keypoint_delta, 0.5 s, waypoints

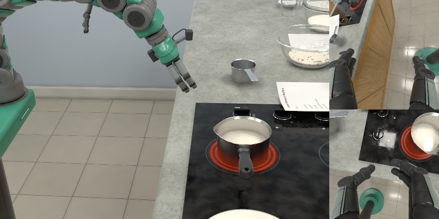R 39 604 1237, 48 87 7, 11 2 -99, 36, tips 0 -29 145, 12 24 146, -12 24 146. L -234 589 1716, 29 68 -67, -93 37 -3, 126, tips 0 75 145, 12 -74 147, -12 -74 147. Camera 1733, -2 49 87, 100 4 0

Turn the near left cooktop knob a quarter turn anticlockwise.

R628547558506505479483503470t500502500i500502500m500502500 L500500501500500499500500499
